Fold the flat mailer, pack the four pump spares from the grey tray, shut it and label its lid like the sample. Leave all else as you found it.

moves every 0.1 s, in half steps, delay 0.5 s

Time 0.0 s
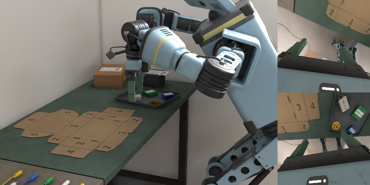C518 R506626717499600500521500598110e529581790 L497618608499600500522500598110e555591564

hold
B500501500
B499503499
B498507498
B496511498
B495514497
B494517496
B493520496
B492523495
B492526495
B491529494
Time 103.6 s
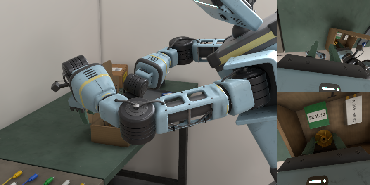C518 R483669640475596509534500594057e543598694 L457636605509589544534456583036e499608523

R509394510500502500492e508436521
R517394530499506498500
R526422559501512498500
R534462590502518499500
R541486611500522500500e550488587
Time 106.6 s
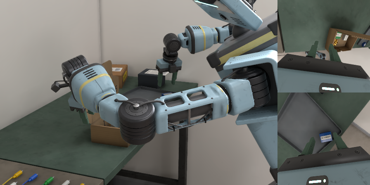C518 R531653758490597524592500540061e613591749 L457636605509590544534456583036e499608523

R502552499
R500538500
R499528498e496502499
R499516498e494494500
R500504500e500498500
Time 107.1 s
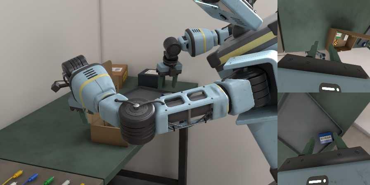C518 R531659757490597524592500540061e613593749 L457636605509589544534456583036e499608523

hold
R500498500500500500486
hold
R500500500
hold
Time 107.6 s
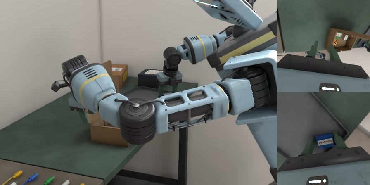C518 R531669757490596524592500540061e611595748 L457636605509589544534456583036e499608523

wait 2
R499464498
R495430489500498500500
R479420456500490500500
R468432424500482500500e472474496
R457444402500476500500e456474492
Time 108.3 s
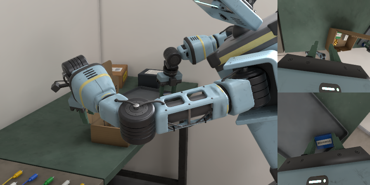C518 R531668757490596524592500540050e611595749 L457636605509589544534456583036e499608523

R453456397500474500500e447480488
R452464391499472498500e437482485
R452468391499472498500e430480481
R453480387500472500500e426484474
R452490385500472500500e425488470
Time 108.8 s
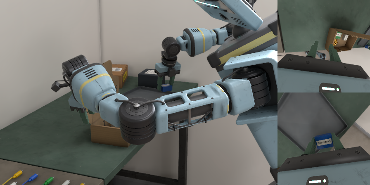C518 R529655751488596524590500544049e610591748 L457636605509590544534456583036e499608523

R454496384498472501500e420492463
R452496385498472501500e421492456
R452496385500474500500e419492451
R454498384500474500500e421498444
R456500386500472500500e426496440
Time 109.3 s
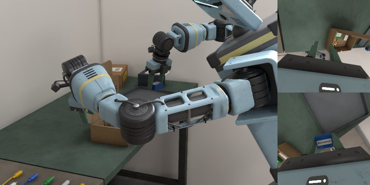C518 R514644719483596520574499567049e592586743 L457636605509590544534456583036e499608523

R456502386498472501500e429500435
R456508386498472501500e432506430
R461522393500474500500e438512429
R474554426501482502500e456530448
R490586465e475544472
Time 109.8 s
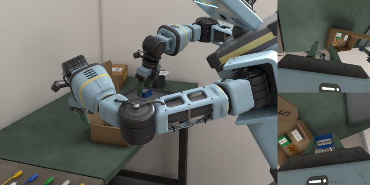C518 R502643688479597515555499583049e571584731 L457636605509590544534456583036e499608523

R498592492498500501500
R499578498
R500558500
R501538502
R501518502
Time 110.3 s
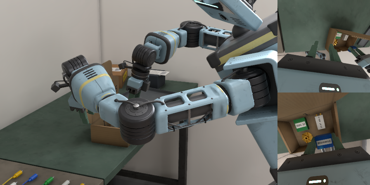C518 R491649661476597510534499594049e554587714 L457636605509589544534456583036e499608523

hold
hold
R500500500500500500512
hold
hold
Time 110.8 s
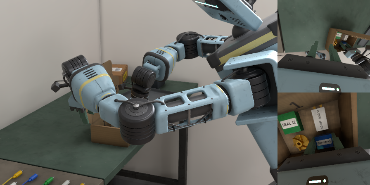C518 R490668660476597509534500594049e552597712 L457636605509589544534456583036e499608523

hold
R502474499 L509512522490498507504
R506426498e504456507 L526532561471494523500
R509394508498500501500e513436517 L539544593458492535500
R511396524494498500500 L542546602455492538500
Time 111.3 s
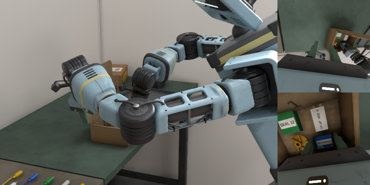C518 R491669660476597509534500594062e552597712 L457636605509589544534456583036e499608523

R511420553485496500500 L528552588463494531500
R515452587476496503500 L503566560477496521500
R512472607470494503460 L482568532488498510500
R506478613470494503460e586518575 L476562517
R484478609470494503460e567516551 L479542508500500500467
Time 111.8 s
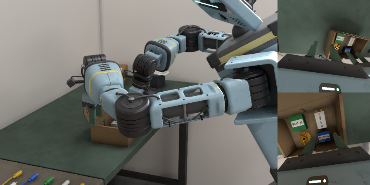C518 R492656660475597509534500594062e553590714 L462642616495596527536476590040e496607532

R459478602470494503461e532520524 L490522501
R436482589472494504500e502522501
R424484574476496505500e469518480 L500502500
R422492546482496503500e445514462
R426500503485496498500e430512445 L500506500
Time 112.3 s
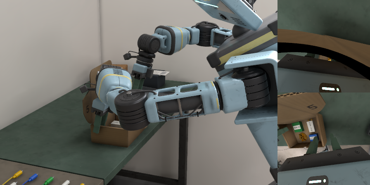C518 R495642683473595487530521593039e573589733 L463658631478597508535501594040e496611552

R440500465486498496500e436508444 L500508500
R468502441486498494500e455508459 L500508500500500500497
R498504442489500497500
R524506462500500506500
R539504478510502520500
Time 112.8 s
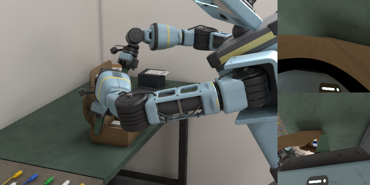C518 R479637705472589463525544586000e571594732 L461661631478597508534500594009e496612552

R540506480520502532500
R535508477526502538500
R528506469528504540500
R522506462530506539500e533478522
R514506456530506537500e510478505
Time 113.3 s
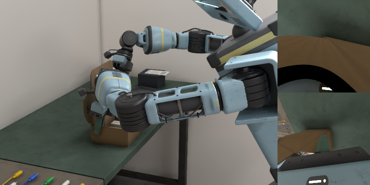C518 R475638693472585456523551583000e565596727 L461661631478597508535500594009e496612552

R507504452526508532500e490492493
R498502451522508527500
R488504451519508524500
R479502456519510524500
R470502461521512523500
